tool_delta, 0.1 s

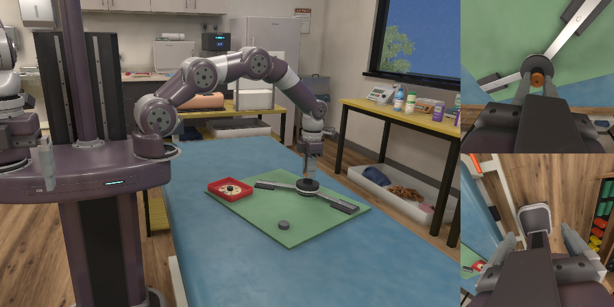R -367 242 516, 0 100 0, -95 0 -30, 94. L 277 433 1052, 1 100 0, -12 0 99, 29. Base. Camera 518, 0 33 94, 100 -1 0

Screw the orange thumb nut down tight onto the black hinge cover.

R500500500 L500500506500500500494 B500500500
